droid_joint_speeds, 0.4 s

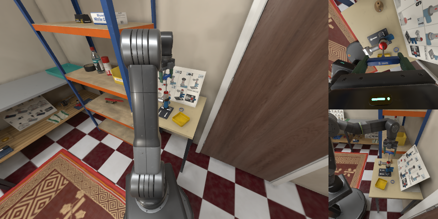R joints 15 33 54 -1 93 -45, 583 -217 284, -1 0 -100, 50 -87 0, 79. Torso joints 393. Base. Camera -80 -30 624, 72 -19 -67, -25 -97 0

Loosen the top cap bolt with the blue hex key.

[0.00, 0.00, 0.00, -0.01, 0.00, -2.20, 0.37, 0.000, 0.000, 0.000, 0.000]
